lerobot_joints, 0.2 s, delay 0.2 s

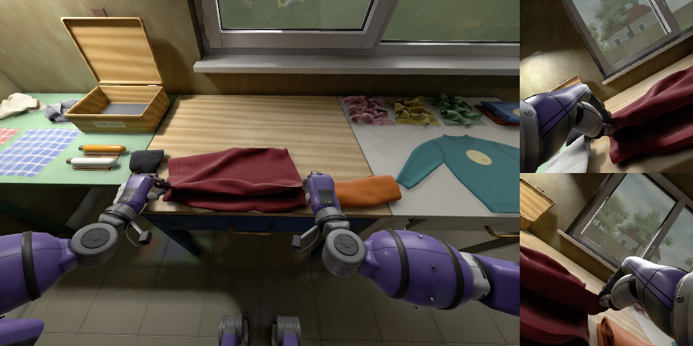R joints 54 54 -80 130 -45 -75 96, 453 -140 864, 67 1 -74, 74 1 67, 0, tips 15 39 125, 21 52 126, 3 51 126, -13 48 122. L joints 34 79 -57 120 -53 -44 128, 460 298 841, 61 -11 -79, -79 -2 -61, 0, tips 15 -38 125, 23 -52 126, 3 -49 126, -13 -47 122. Torso joints 423. Base. Head 0 53. Camera 164 0 1296, 61 0 -79, 0 -100 0
{"right_j1.pos": 54.0, "right_j2.pos": 54.0, "right_j3.pos": -80.3, "right_j4.pos": 130.2, "right_j5.pos": -45.3, "right_j6.pos": -75.0, "right_j7.pos": 96.0, "right_grip.pos": 0, "right_thumb_x.pos": 15.1, "right_thumb_y.pos": 39.0, "right_thumb_z.pos": 125.3, "right_index_x.pos": 21.1, "right_index_y.pos": 51.5, "right_index_z.pos": 126.0, "right_middle_x.pos": 3.0, "right_middle_y.pos": 51.5, "right_middle_z.pos": 125.9, "right_ring_x.pos": -13.0, "right_ring_y.pos": 47.5, "right_ring_z.pos": 121.6, "left_j1.pos": 33.9, "left_j2.pos": 78.6, "left_j3.pos": -56.9, "left_j4.pos": 120.3, "left_j5.pos": -53.3, "left_j6.pos": -44.2, "left_j7.pos": 128.2, "left_grip.pos": 0, "left_thumb_x.pos": 15.1, "left_thumb_y.pos": -37.9, "left_thumb_z.pos": 125.1, "left_index_x.pos": 23.0, "left_index_y.pos": -51.5, "left_index_z.pos": 126.0, "left_middle_x.pos": 3.4, "left_middle_y.pos": -49.4, "left_middle_z.pos": 126.3, "left_ring_x.pos": -13.0, "left_ring_y.pos": -46.6, "left_ring_z.pos": 121.7, "t1.pos": 423.0, "forward.pos": 0.0, "left.pos": 0.0, "turn_left.pos": 0.0, "pan.pos": 0.0, "tilt.pos": 52.6}

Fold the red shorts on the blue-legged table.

{"right_j1.pos": 52.5, "right_j2.pos": 53.8, "right_j3.pos": -80.8, "right_j4.pos": 128.8, "right_j5.pos": -50.1, "right_j6.pos": -75.0, "right_j7.pos": 98.4, "right_grip.pos": 0, "right_thumb_x.pos": 17.3, "right_thumb_y.pos": 62.7, "right_thumb_z.pos": 115.4, "right_index_x.pos": 19.7, "right_index_y.pos": 37.7, "right_index_z.pos": 120.3, "right_middle_x.pos": 4.7, "right_middle_y.pos": 45.2, "right_middle_z.pos": 122.2, "right_ring_x.pos": -13.0, "right_ring_y.pos": 47.5, "right_ring_z.pos": 121.6, "left_j1.pos": 32.2, "left_j2.pos": 77.7, "left_j3.pos": -56.9, "left_j4.pos": 118.9, "left_j5.pos": -59.5, "left_j6.pos": -46.4, "left_j7.pos": 132.1, "left_grip.pos": 0, "left_thumb_x.pos": 17.5, "left_thumb_y.pos": -61.5, "left_thumb_z.pos": 115.6, "left_index_x.pos": 19.9, "left_index_y.pos": -37.4, "left_index_z.pos": 120.0, "left_middle_x.pos": 4.5, "left_middle_y.pos": -41.3, "left_middle_z.pos": 121.9, "left_ring_x.pos": -13.0, "left_ring_y.pos": -46.5, "left_ring_z.pos": 121.7, "t1.pos": 422.9, "forward.pos": 0.1, "left.pos": 0.0, "turn_left.pos": 0.0, "pan.pos": 0.0, "tilt.pos": 52.6}
